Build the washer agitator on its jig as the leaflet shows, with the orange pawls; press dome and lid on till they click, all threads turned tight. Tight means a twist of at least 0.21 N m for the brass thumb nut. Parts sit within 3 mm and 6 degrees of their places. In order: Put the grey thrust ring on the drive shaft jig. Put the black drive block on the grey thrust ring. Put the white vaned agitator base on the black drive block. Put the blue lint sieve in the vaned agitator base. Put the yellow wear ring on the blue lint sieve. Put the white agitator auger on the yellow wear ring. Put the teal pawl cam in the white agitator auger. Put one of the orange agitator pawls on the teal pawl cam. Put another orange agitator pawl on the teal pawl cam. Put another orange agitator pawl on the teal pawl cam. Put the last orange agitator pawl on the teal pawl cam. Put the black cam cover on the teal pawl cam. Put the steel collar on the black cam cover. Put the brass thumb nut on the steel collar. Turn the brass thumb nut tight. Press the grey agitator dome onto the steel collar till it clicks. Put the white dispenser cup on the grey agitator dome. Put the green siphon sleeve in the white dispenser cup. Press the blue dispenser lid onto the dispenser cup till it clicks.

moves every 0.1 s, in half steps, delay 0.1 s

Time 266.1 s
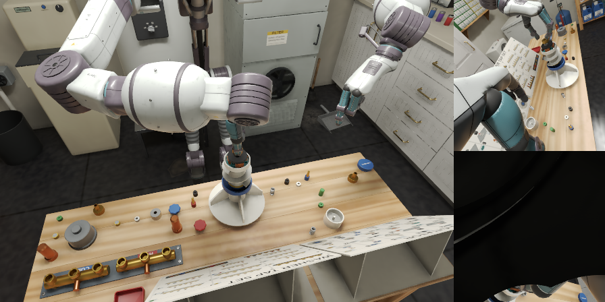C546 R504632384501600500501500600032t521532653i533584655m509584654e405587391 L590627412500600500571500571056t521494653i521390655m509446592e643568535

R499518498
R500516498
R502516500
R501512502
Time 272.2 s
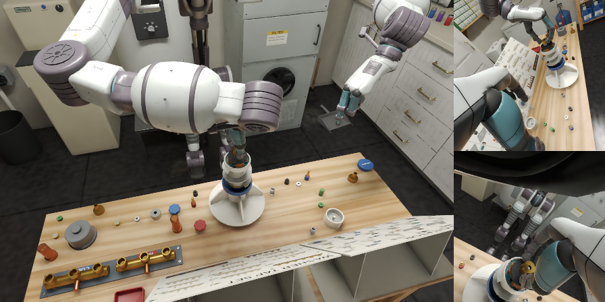C546 R504637383501600500483500599023t521536653i534579655m509580654e409580389 L590627412500600500571500571056t521494653i521390655m509446592e643568535

R498500501500582500500t502517496i498495498m499494498
R496500499500602500500t502516496i499494498m499493498e396512522
R496500499500612498500t502516496i499492498m499491497
R498500501501610496500m500491497e387502535
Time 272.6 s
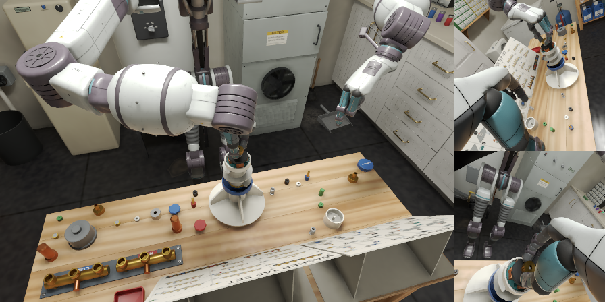C546 R504637383499600499547501588020t521538653i534578655m508580654e389582393 L590627412500600500571500571056t521494653i521390655m509446592e643568535

R497500503501602496500e398476529
R500498502501594496500e413432520
R500500502501584496500e433424515
R500500502499572496500
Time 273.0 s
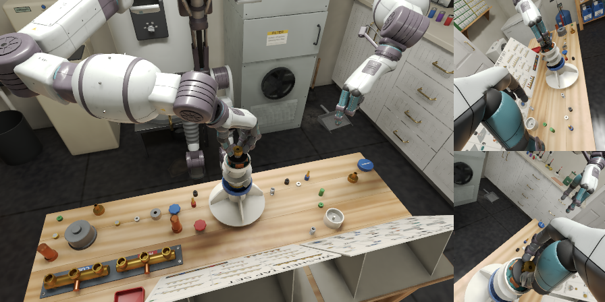C546 R504637384498600500591501541020t521538653i534577655m509580654e375575397 L590627412500600500571500571056t521494653i521390655m509446592e643568535

R499500504499566498500
R498500501500564498500
R498502501500564498500
R500502502500564500500
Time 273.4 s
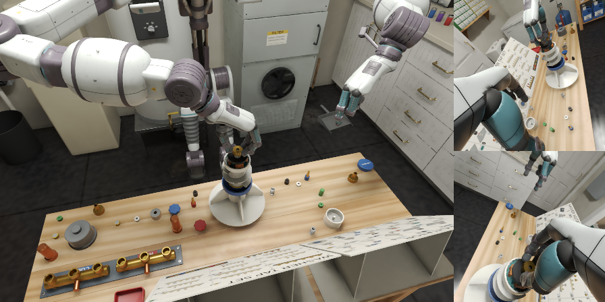C546 R504637384499600500599501485020t521538653i534577655m509580654e366568400 L590627412500600500571500571056t521494653i521390655m509446592e643568535

R501502502498564500500
R501502502498568500500e513522497
R500502500498576500500
R500502500498584501500
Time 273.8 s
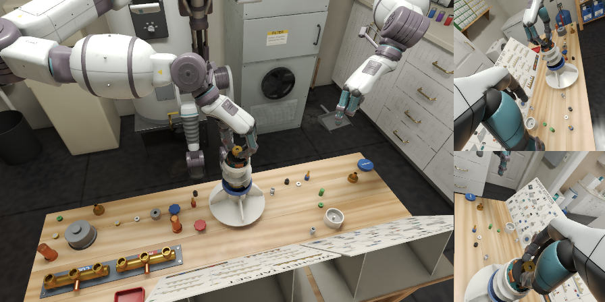C546 R504637384500600501580500440020t521538653i534577655m509580654e368572400 L590627412500600500571500571056t521494653i521390655m509446592e643568535

R502502500500594502500e572534474
R502502500500600502500
R502502499499588504500
R502502500499566504500e579522480
